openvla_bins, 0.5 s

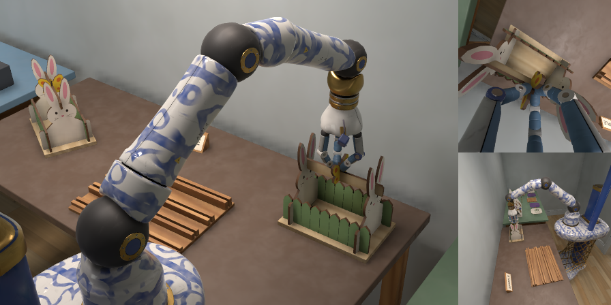R 239 23 1363, 2 83 55, -80 -32 51, 4, tips 0 -14 145, 6 5 145, -6 4 146. Base. Camera 1765, -4 -83 -56

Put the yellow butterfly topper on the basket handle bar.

126 96 106 128 128 128 63 128 113 129 141 136 129 114 137 128 128 128 128
